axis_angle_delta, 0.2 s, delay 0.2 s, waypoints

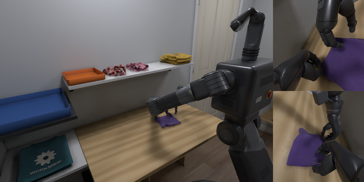R 494 -3 834, -14 -8 -99, 52 84 -14, 44, tips 15 17 124, 21 76 125, 4 76 125, -12 77 121, -28 79 109. L 570 115 811, 3 2 -100, -74 68 -1, 14, tips 15 -32 124, 21 -61 125, 4 -61 125, -13 -62 122, -28 -64 109. Base. Camera -360 841 1493, 81 -47 -35, -52 -85 -5

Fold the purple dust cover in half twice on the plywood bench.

right position: 0.0 0.0 0.0; gripper: 4.4; thumb: 0.0 0.1 0.0; middle: 0.0 0.0 0.0; ring: 0.0 0.0 0.0; little: 0.0 0.0 0.0
left position: 0.1 0.0 -0.1; rotation: -0.10 0.31 0.95 0.1; gripper: 1.4; thumb: 0.0 0.0 -0.1; index: 0.0 0.1 0.0; ring: 0.0 0.0 0.0; little: 0.0 0.0 0.0
base: 0.0 0.0 0.0
